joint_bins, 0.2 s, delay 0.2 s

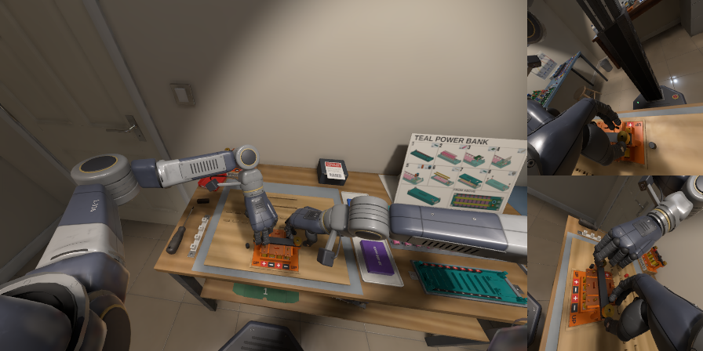R joints 49 97 -106 123 70 -39 27, 376 -63 964, 0 -1 -100, 55 84 -1, 28, tips 15 25 124, 24 68 125, 6 69 125, -10 41 63, -22 39 59. L joints 29 85 -95 86 123 -87 -95, 375 63 964, 0 0 -100, 86 51 0, 29, tips 15 -25 124, 24 -69 126, 6 -69 125, -10 -40 64, -21 -39 56. Torso joints 598. Base. Camera 115 10 1463, 72 9 -69, 13 -99 0

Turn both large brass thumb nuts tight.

129 89 154 106 160 77 37 75 128 128 128 128 128 128 128 128 128 128 128 128 128 128 128 147 129 124 148 120 161 171 77 128 128 128 128 128 128 128 128 128 128 128 128 128 128 129 130 128 128 128
